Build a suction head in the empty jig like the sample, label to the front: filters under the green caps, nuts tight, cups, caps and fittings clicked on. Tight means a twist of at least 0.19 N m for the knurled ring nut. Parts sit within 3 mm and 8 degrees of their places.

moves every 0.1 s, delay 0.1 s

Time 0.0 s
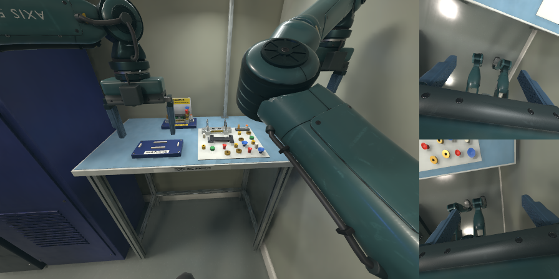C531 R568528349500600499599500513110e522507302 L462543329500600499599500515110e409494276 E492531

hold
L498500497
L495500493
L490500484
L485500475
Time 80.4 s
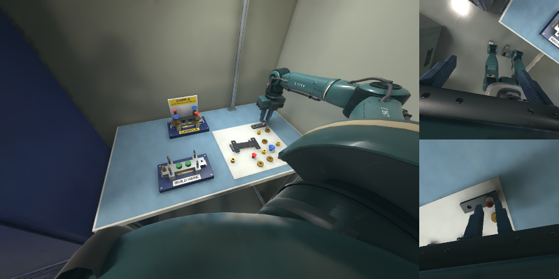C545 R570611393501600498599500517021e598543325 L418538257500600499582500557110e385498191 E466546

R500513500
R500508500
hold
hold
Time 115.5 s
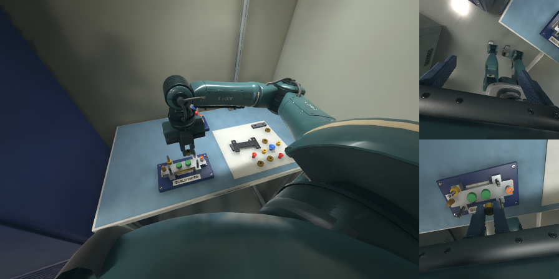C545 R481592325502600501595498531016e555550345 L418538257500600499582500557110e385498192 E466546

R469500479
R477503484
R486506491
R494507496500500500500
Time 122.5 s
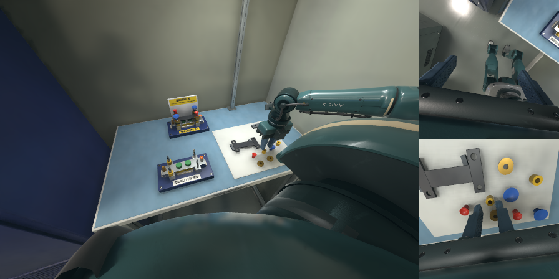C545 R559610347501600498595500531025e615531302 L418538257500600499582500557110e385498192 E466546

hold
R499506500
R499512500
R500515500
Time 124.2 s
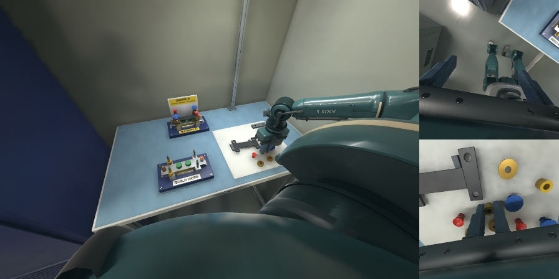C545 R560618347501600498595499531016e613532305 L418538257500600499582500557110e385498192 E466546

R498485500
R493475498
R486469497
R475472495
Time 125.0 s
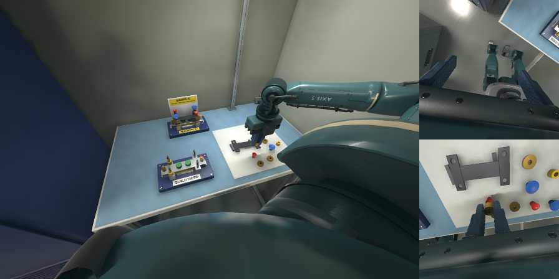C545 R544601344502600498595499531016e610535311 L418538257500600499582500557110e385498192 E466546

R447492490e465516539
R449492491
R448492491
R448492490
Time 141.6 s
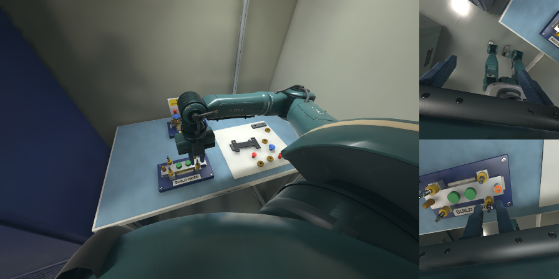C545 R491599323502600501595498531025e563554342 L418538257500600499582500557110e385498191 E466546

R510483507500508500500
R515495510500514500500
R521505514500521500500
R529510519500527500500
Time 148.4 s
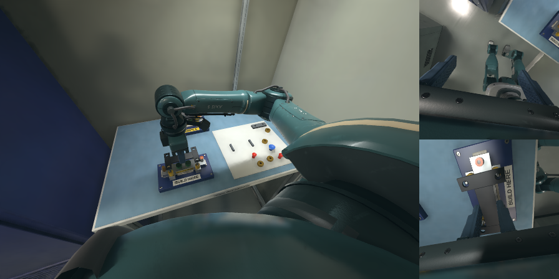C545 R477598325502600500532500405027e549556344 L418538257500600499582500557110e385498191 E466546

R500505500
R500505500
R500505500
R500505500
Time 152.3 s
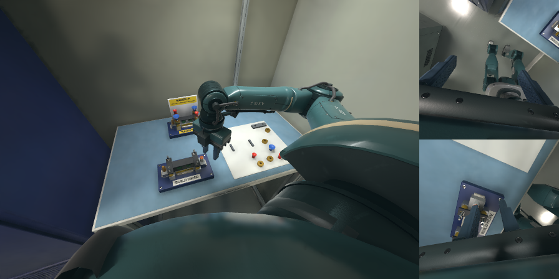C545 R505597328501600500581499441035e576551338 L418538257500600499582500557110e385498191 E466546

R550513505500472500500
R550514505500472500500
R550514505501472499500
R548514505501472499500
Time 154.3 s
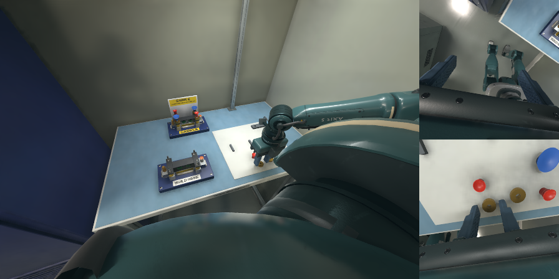C545 R552616332502600498594499534035e614530303 L418538257500600499582500557110e385498191 E466546

R500506500
R500502500
hold
R500500500500500500465
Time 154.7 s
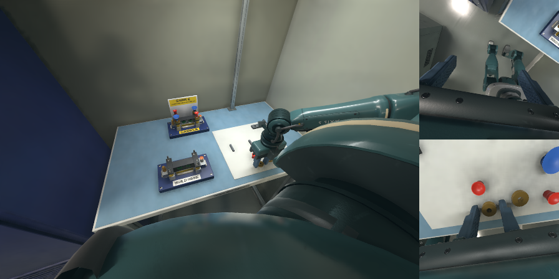C545 R552619332502600498594499534035e613531305 L418538257500600499582500557110e385498191 E466546

hold
hold
hold
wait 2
R500493500
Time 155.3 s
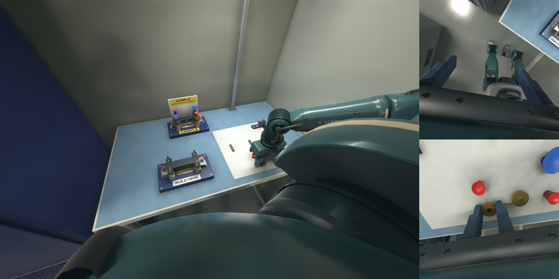C545 R552619332502600498594499534024e613531305 L418538257500600499582500557110e385498191 E466546

R499484500
R494474499500499500500
R487468498500498500500
R476471498500495500500
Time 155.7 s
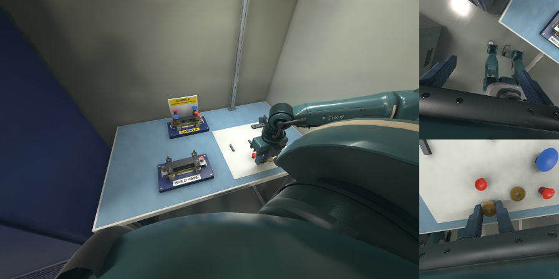C545 R551612332501600499594499534024e614530303 L418538257500600499582500557110e385498191 E466546

R464477498499491500500
R454484497499487500500
R449489497500484500500
R447491496500481500500
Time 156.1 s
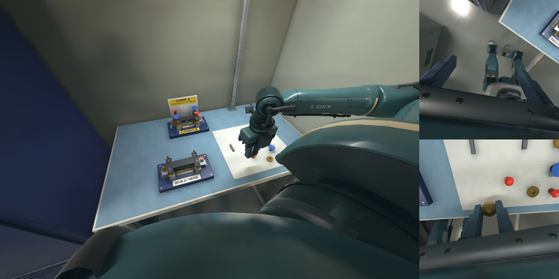C545 R536601331502600499588499547024e608537314 L418538257500600499582500557110e385498191 E466546

R447491497500479501500
R446491497500479501500
R446491497500479500500
R447492496500478500500e441512528
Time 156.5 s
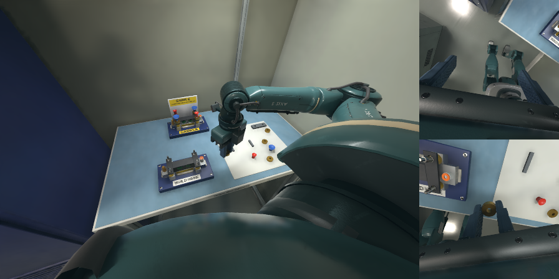C545 R513597330502600499570499571024e587548333 L418538257500600499582500557110e385498191 E466546

R447493496500479500500e442507522
R447494497500479501500e443504516
R448496497500479501500e445500511
R449497497500479501500e448491508
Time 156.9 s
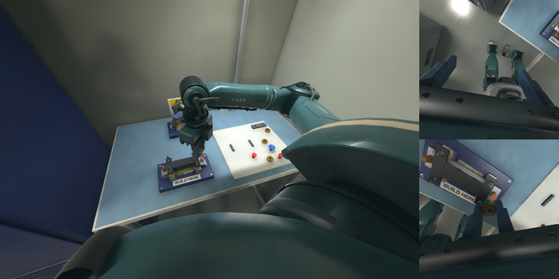C545 R490594328503600500543499590024e561552343 L418538257500600499582500557110e385498192 E466546

R452498497500480501500e452489504
R460500498501483501500
R471503499501486501500
R483505500500490501500
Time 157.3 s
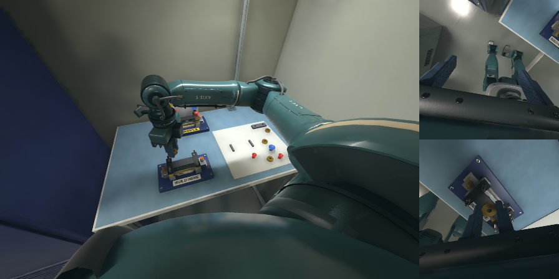C545 R469593327503600500515499599024e540549345 L418538257500600499582500557110e385498192 E466546

R492507500500494501500
R497505500
hold
hold
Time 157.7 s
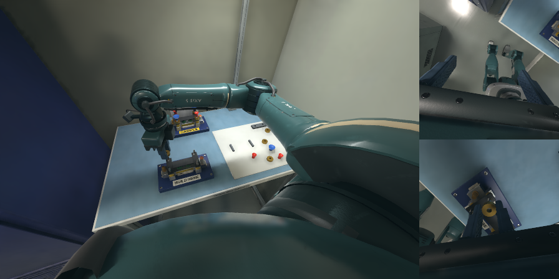C545 R464596327502600501504499600024e536550345 L418538257500600499582500557110e385498191 E466546

hold
R500502500
R500504500
R500505500
R500505500
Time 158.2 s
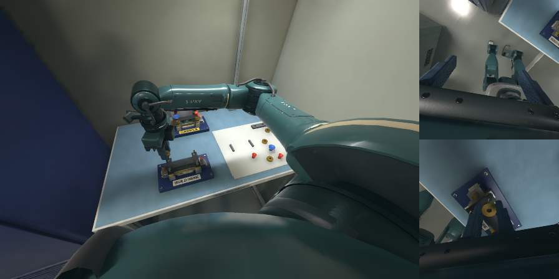C545 R464596327502600501504499600024e536551345 L418538257500600499582500557110e385498191 E466546

R500505500
R500505500
R500505500
R500505500
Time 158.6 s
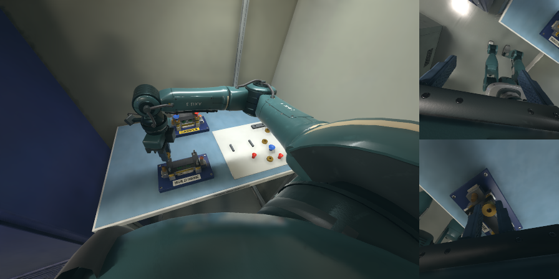C545 R464599327502600501504499600024e536552344 L418538257500600499582500557110e385498191 E466546

R500505500
R500505500
R500507500
R500500500
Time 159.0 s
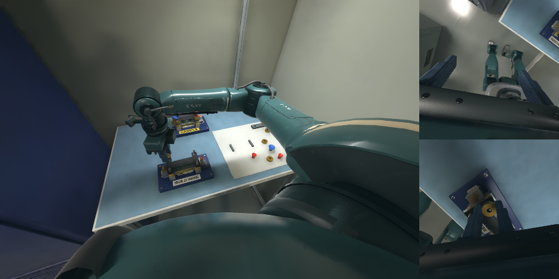C545 R464600327502600501504499600024e536552345 L418538257500600499582500557110e385498192 E466546

hold
hold
hold
hold
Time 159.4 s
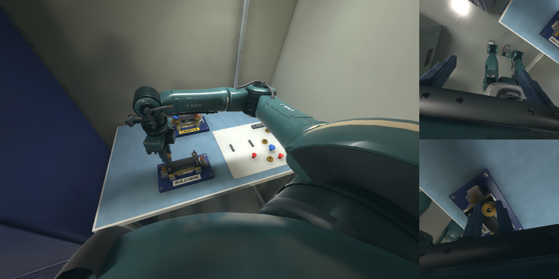C545 R464600327502600501504499600024e536552344 L418538257500600499582500557110e385498191 E466546

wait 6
R501501500
hold
R501501501
hold
R499501501
hold
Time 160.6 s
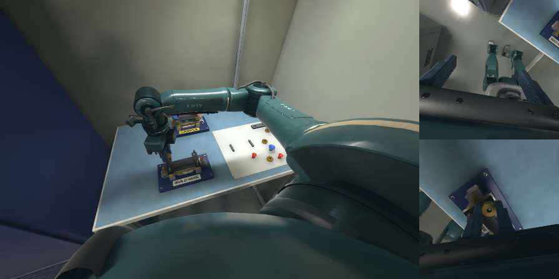C545 R464600327502600501504499600024e536552344 L418538257500600499582500557110e385498192 E466546

R499500499
R499501499
R500503499
R500504500
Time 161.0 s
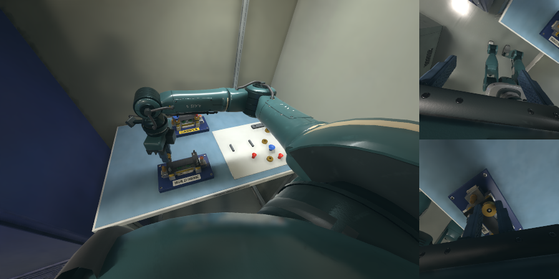C545 R464600327502600501504499600024e536552344 L418538257500600499582500557110e385498191 E466546

R500505500
R500505500
R500505500
R500504500
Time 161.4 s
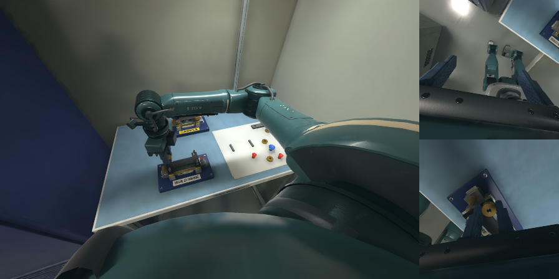C545 R464602327502600501504499600024e536553344 L418538257500600499582500557110e385498191 E466546

hold
hold
R500502499500524500500
R500502499500549500500
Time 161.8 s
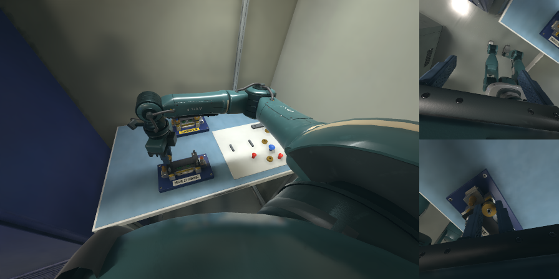C545 R464603327502600501509499600024e536554344 L418538257500600499582500557110e385498191 E466546

R500502499500557500500
R500502499500558500500
R500502499500558500500
R500502499500558500500
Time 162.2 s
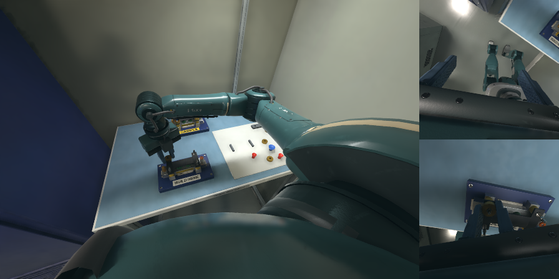C545 R464603327502600501581498559024e536556344 L418538257500600499582500557110e385498191 E466546

R500502499500558500500
R500502499500558500500
R500502499500559500500
R499502499500559500500e499502499
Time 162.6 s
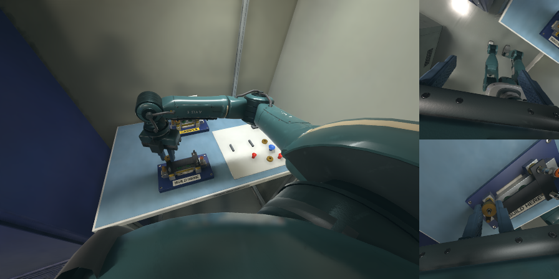C545 R464603327502600501597498475024e536558343 L418538257500600499582500557110e385498191 E466546

R499502499500558500500
R499502499500559500500
R499502499500558500500e500505499
R499502499500558501500e502495502
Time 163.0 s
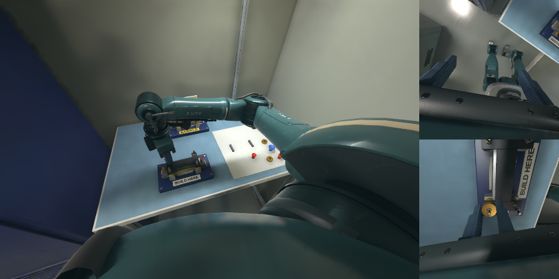C545 R464603327503600501543499410024e536560342 L418538257500600499582500557110e385498191 E466546

R499502499500559501500
R498502499500559500500
R498502499500558500500e498503499
R498502499500557500500e500497501
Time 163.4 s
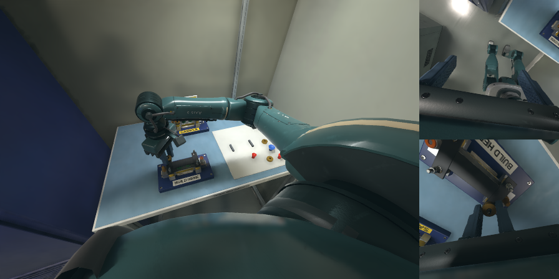C545 R464603327503600500458501409024e536560342 L418538257500600499582500557110e385498191 E466546

R498502500501558500500
R499502500501558500500
R499502500500558500500e500499500
R499502500500558500500
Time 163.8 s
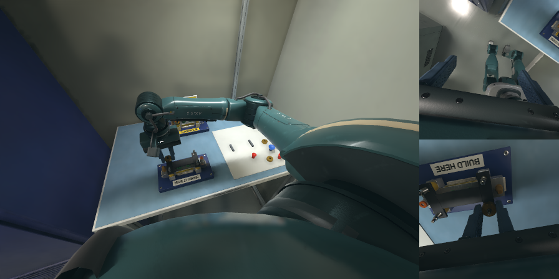C545 R464603327502600500403502474024e536561342 L418538257500600499582500557110e385498192 E466546

R499502500501558500500e499501500
R499502500500559500500
R499502500500558500500
R499502500500554500500
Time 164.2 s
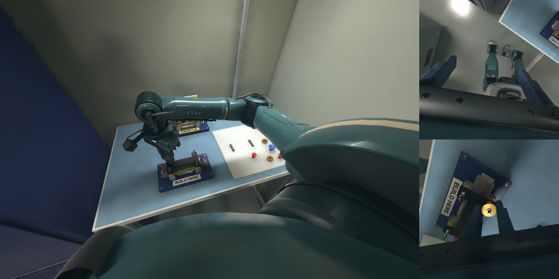C545 R464603327502600500419502558024e536560342 L418538257500600499582500557110e385498192 E466546

R500502500500534500500
hold
hold
R500502500500501500500
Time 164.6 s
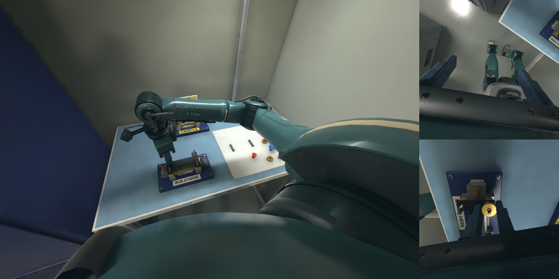C545 R464603327502600500448501586024e535563342 L418538257500600499582500557110e385498192 E466546

hold
hold
R500501500500475500510
R500500500500450500509
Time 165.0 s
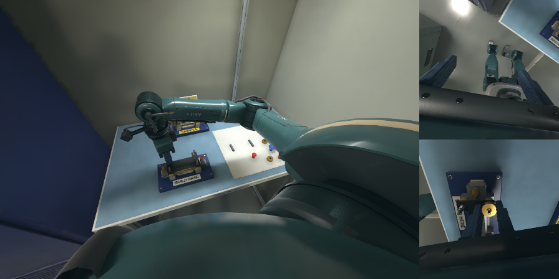C545 R464603327502600500445501584024e535563342 L418538257500600499582500557110e385498192 E466546

R500500500500441500500
R500499500500442500500
R500500500500442500500
R500500500500441500500
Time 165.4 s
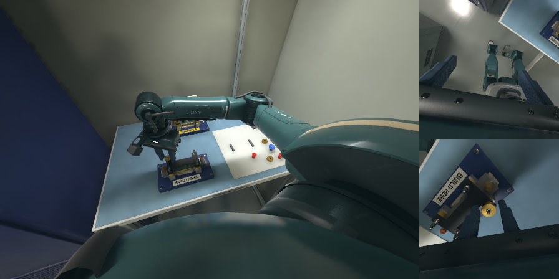C545 R464603327502600501401502511034e536559343 L418538257500600499582500557110e385498192 E466546

R500500500500441500500
R500500500499441500500
R500500500499442500500
R500499500500441500500
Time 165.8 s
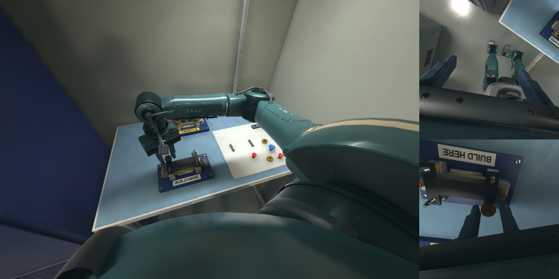C545 R464603327503600500430502429033e536556343 L418538257500600499582500557110e385498191 E466546

R500500500500441500500
R499500500500441500500
R500500500500441500500
R500500500499441500500
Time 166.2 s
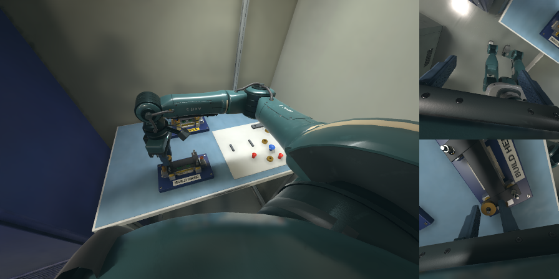C545 R464603327503600501512501401033e536553344 L418538257500600499582500557110e385498191 E466546

R500500500499442500500
R500500500500442500500
R500500500500441500500
R500500500500442500500
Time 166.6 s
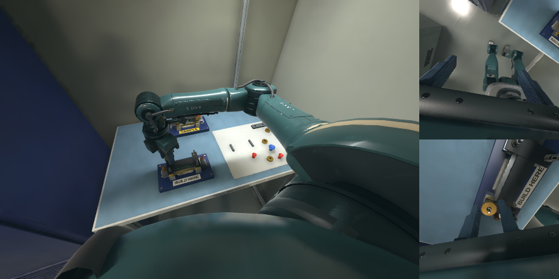C545 R464603327502600501585498447033e536551344 L418538257500600499582500557110e385498191 E466546

R500500500500441500500
R500499500499441500500
R500500500499442500500
R500500500500442500500
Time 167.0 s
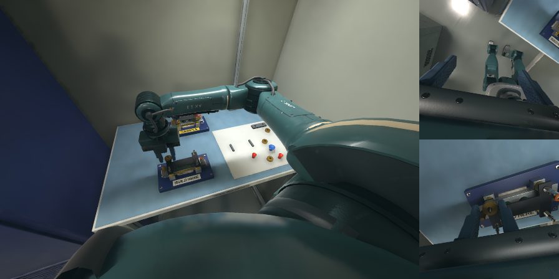C545 R464603327502600500594498534033e536549345 L418538257500600499582500557110e385498191 E466546

R500500500500442500500
R500500500500449500467
R500500500500491500500
R500500500500535500500
